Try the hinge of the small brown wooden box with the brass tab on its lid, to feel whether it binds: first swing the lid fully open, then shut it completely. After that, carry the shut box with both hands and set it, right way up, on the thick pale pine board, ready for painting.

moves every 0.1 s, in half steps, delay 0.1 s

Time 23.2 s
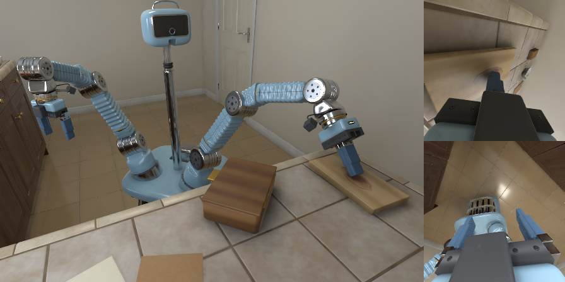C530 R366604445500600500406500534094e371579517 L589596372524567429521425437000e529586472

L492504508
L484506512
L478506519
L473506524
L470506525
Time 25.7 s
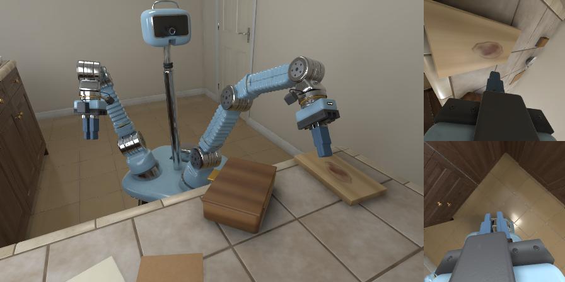C530 R401606440499586449402508517000e372579541 L569585378506571430541435436000e525583475

R609502468445486504500 L469488493501500534500
R610500462445486504500 L471492492502500538500
R612498456445484504500 L472494490501498540500
R611496450449484503500 L473498486501498540500
R611494445451484503500 L471500484501500540500
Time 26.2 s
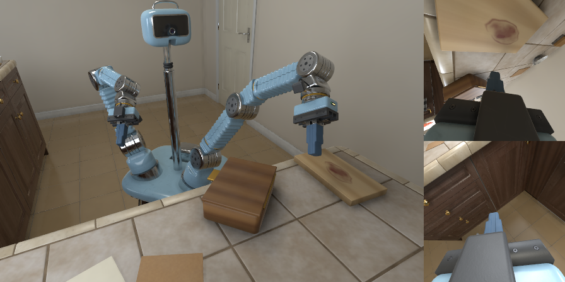C530 R429607430504554416400508501000e374578538 L561584375483571432560452436000e531589466

R610490441456486502500 L474504482501500540500
R608488439462488502500 L474506480501500540500
R607482436466490501500 L475506479500498537500
R605480434468490502500 L475508477501498535500
R601478435473492501500 L473510476501500534500e516516494
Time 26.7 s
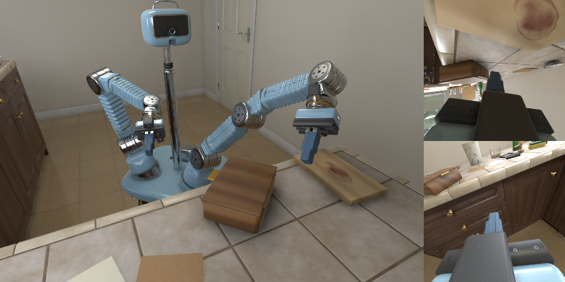C530 R456605414512524404401503489000e386577513 L555586370461562432573476436000e535594460

R599478434477494500500 L474512474501500534500
R599476434479494500500 L474512474500500531500
R599474434481494501500 L472510474500500529500
R597472435483496502500 L472512474501500527500
R594472437485498500500 L474512472501498525500
